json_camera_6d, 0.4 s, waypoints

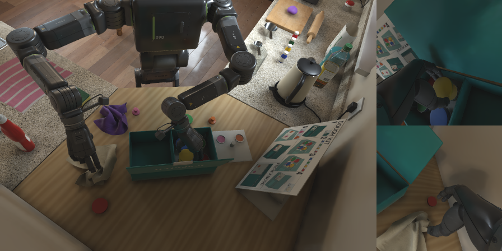R -326 104 842, -12 52 84, 39 81 -45, 74, tips 15 2 125, 24 91 126, 6 91 125, -10 40 66, -21 39 60. L -4 117 969, -17 57 80, -83 -52 20, 52, tips 15 -10 125, 24 -77 126, 6 -77 126, -10 -43 56, -22 -42 51. Base. Camera 988, 12 -52 -85
{"right": {"position": [-0.326, 0.104, 0.842], "rotation": [0.915, -0.274, 0.296, 0.386, 0.806, -0.448], "gripper": 0.074, "thumb": [0.015, 0.002, 0.125], "index": [0.024, 0.091, 0.126], "middle": [0.006, 0.091, 0.125], "ring": [-0.010, 0.040, 0.066], "little": [-0.021, 0.039, 0.060]}, "left": {"position": [-0.004, 0.117, 0.969], "rotation": [-0.528, 0.636, -0.563, -0.832, -0.519, 0.195], "gripper": 0.052, "thumb": [0.015, -0.010, 0.125], "index": [0.024, -0.077, 0.126], "middle": [0.006, -0.077, 0.126], "ring": [-0.010, -0.043, 0.056], "little": [-0.022, -0.042, 0.051]}, "base": [0.000, 0.000, 0.000]}

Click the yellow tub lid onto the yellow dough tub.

{"right": {"position": [-0.326, 0.104, 0.842], "rotation": [0.915, -0.274, 0.297, 0.386, 0.806, -0.448], "gripper": 0.074, "thumb": [0.015, 0.002, 0.125], "index": [0.024, 0.090, 0.126], "middle": [0.006, 0.091, 0.125], "ring": [-0.010, 0.040, 0.066], "little": [-0.021, 0.039, 0.060]}, "left": {"position": [-0.007, 0.131, 0.991], "rotation": [-0.529, 0.634, -0.564, -0.832, -0.519, 0.197], "gripper": 0.037, "thumb": [0.016, -0.026, 0.123], "index": [0.023, -0.070, 0.125], "middle": [0.006, -0.069, 0.124], "ring": [-0.010, -0.042, 0.056], "little": [-0.021, -0.042, 0.051]}, "base": [0.000, 0.000, 0.000]}
